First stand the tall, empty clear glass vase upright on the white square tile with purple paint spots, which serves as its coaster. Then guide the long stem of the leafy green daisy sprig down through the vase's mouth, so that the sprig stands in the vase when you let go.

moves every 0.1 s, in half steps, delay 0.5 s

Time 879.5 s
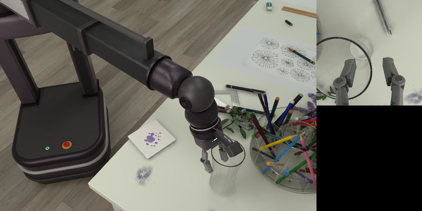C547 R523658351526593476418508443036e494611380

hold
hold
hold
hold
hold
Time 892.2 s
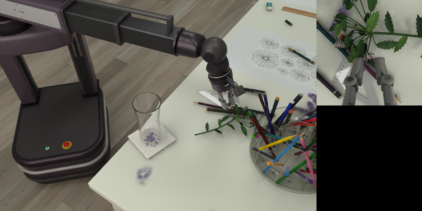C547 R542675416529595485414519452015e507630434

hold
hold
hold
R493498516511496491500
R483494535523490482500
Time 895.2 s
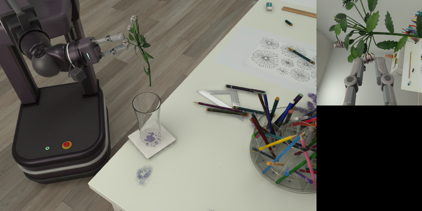C547 R469608405597478506522597488015e409618423

R500508500e500510502
R500524500e500524502
R500540500e500538502
R500552500e498544502
R500556500e498544502
R500554500e498544502
R500552500e500544502
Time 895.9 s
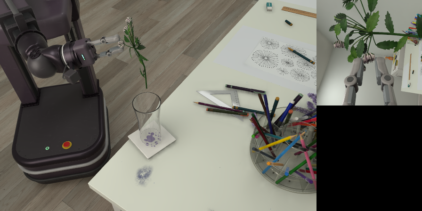C547 R467608404597478504522597488015e407619422

R500550500e500544502
R500548500e500544502
R500538500e500544502
R500524500e500530500
hold
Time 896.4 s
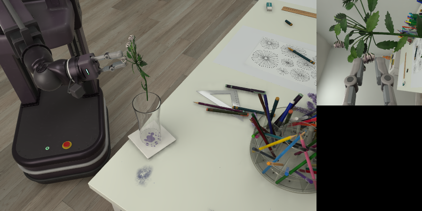C547 R467620404598479504521597488015e407630422

hold
hold
hold
hold
R500508500e500508502
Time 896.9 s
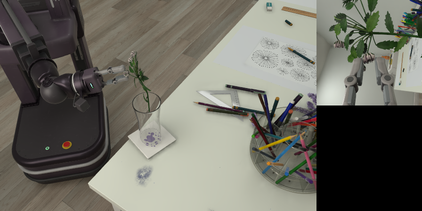C547 R467631404597478504522597488015e407642422

R500524500e500524502
R500542500e500538502
R500552498e498544502
R500558498e498544500
R500554500e498544502
R500550500e500544502
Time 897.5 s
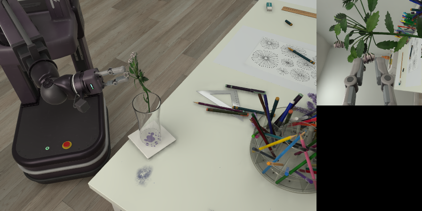C547 R467632404597478504522597488015e407642422

R500542500e500544502
R500528500e500534502
hold
hold
hold
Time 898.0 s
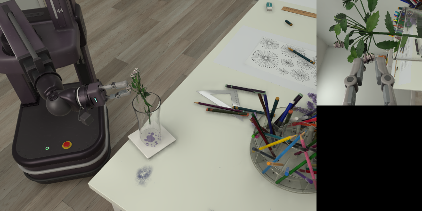C547 R467645404598480504521597488015e407654422

hold
R500498500500500500539
hold
hold
R500500500
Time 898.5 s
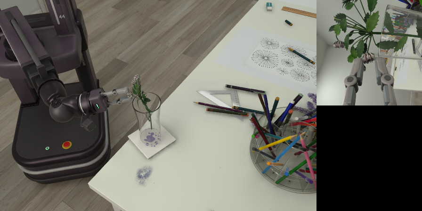C547 R467650404597478504522597488015e407661422

hold
hold
hold
hold
R484500499
R466500500
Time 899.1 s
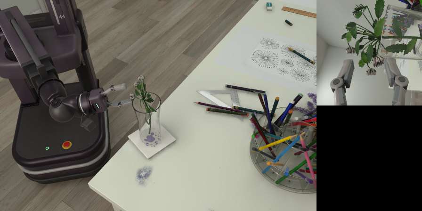C547 R467650404597478504523597488048e407661422

R446498500
R434498497
R428500497
R432500497
R450500498
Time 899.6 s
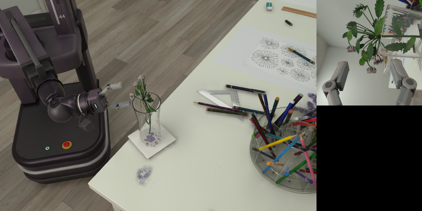C547 R465650404597478504522597488054e406661422

R468500498
R486500499
hold
hold
hold
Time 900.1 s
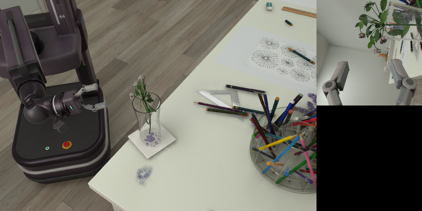C547 R447650403597478504522597488054e391661423

hold
hold
hold
hold
hold
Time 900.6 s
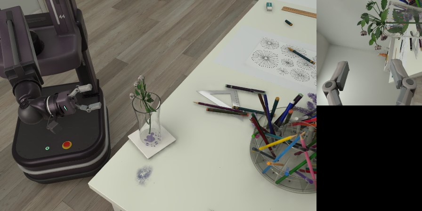C547 R445650403597478504522597488054e388661423

hold
hold
hold
hold
hold
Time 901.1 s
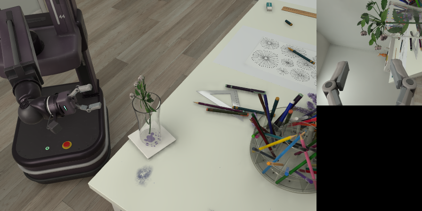C547 R445650403597478504522597488054e388661423

done
